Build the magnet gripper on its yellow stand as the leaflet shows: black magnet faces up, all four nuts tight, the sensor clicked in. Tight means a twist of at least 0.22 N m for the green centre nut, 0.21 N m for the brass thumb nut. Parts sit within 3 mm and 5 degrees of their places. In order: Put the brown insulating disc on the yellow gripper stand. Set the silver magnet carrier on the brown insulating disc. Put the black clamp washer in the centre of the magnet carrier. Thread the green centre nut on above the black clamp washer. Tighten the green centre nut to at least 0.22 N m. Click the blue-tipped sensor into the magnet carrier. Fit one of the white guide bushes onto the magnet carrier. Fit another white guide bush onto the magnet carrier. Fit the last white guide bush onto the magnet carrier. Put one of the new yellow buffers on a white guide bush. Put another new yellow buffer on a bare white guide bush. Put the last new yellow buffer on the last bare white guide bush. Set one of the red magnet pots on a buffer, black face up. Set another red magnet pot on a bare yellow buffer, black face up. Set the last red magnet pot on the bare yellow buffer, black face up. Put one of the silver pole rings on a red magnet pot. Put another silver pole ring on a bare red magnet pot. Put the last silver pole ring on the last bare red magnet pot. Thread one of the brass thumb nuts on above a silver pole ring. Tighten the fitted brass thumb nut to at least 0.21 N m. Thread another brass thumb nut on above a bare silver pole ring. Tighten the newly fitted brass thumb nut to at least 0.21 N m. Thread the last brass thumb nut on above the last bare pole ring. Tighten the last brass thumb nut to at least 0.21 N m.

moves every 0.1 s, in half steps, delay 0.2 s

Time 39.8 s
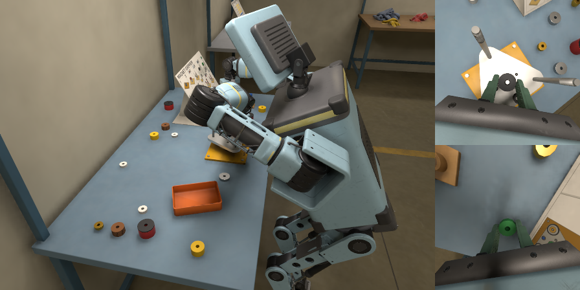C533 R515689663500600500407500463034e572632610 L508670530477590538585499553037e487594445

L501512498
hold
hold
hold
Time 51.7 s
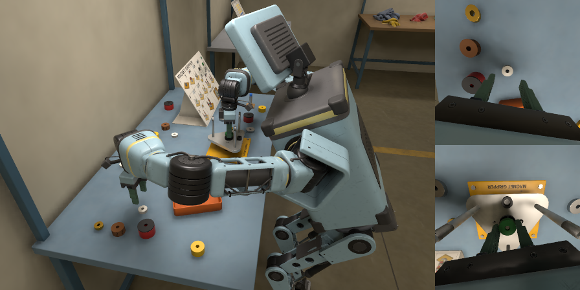C533 R508670530499600499479499402034e545625597 L430674436500600500521500598053e481607379

R500500500500608500500e502492501
R500500500500608500500
R500500500501608498500
R500500500501610498500
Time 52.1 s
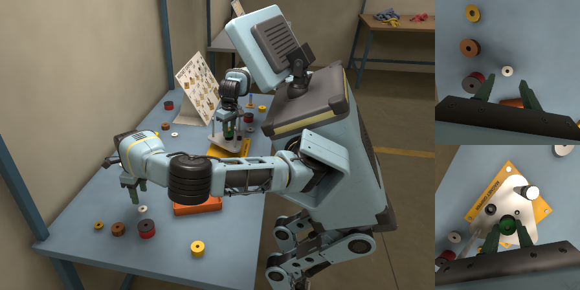C533 R508670530499600499415499448034e545624597 L430674436500600500521500598053e480607379

R500500500500610500500e502492501
R500500500500610500500
R500502500500610497500
R500502500498608499500e500492497
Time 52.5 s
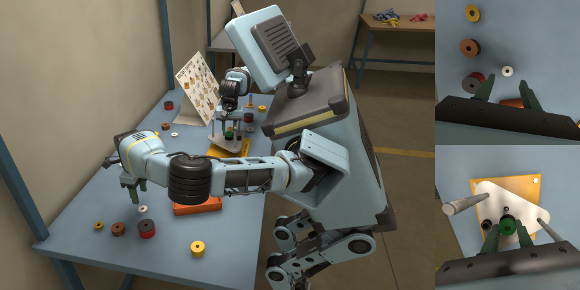C533 R508670530499600500404499527034e545623597 L430674436500600500521500598053e481607379

R500502500498608499500
R500502500498610499500
R500502500498610499500e502496501
R500502500498608499500
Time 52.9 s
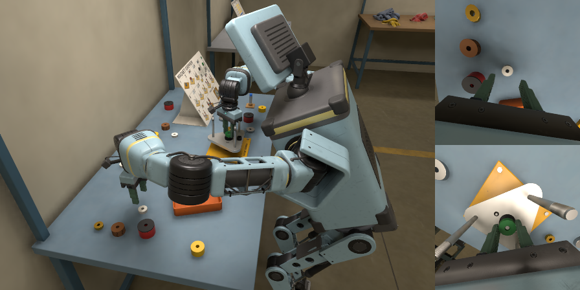C533 R508670530499600500454500589034e545622597 L430674436500600500521500598053e481607379

R500502500498608499500
R500502500498610499500e501490498
R500502500500610500500
R500502500500610500500
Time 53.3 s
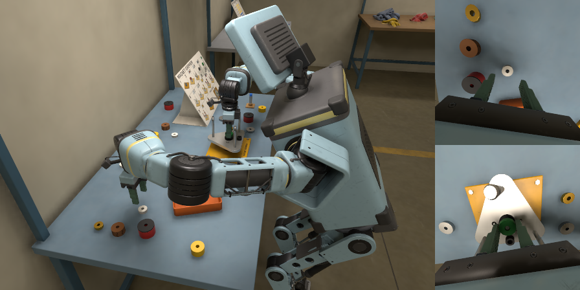C533 R508670530500600500533500594034e545620597 L430674436500600500521500598053e481607379

R500502500498608499500
R500502500500610500500e502494501
R500502500500610500500
R500502500500600500510
